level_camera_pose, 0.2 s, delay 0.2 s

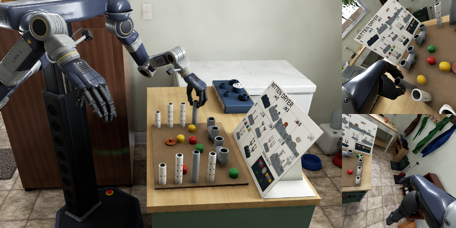R -201 386 732, 0 100 0, 86 0 -52, 96, tips 15 -12 123, 21 106 124, 4 106 125, -13 107 122, -28 104 102. L 118 629 1250, 0 100 0, -86 0 50, 20, tips 15 -28 125, 24 -63 126, 6 -64 126, -10 -40 66, -21 -39 60. Base. Camera 756, 0 48 88, 100 -1 0
R450597433500600500586500448096t500500500i500500500m500500500r500500500l500500500 L529657563500600500414500550020t500500500i500500500m500500500r500500500l500500500 B500500500

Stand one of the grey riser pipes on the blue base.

L529657563500600500414500550003t501487497i499509498m500506498r500500497l500500498
